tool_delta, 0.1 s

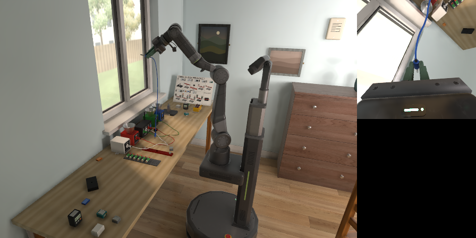R -187 222 1498, -75 65 10, 22 39 -89, 14. Base. Camera 870, 0 40 92, 100 -1 0

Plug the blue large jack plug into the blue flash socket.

R506489501503499503486 B500500500
